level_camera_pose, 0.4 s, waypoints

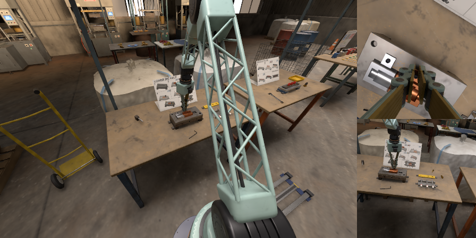R 51 660 879, 0 100 0, 68 0 73, 7. Base. Camera 775, 0 67 75, 100 0 0
R513665470500600500568500573007 B500500500

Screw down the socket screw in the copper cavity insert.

R514665471500600500599500513000
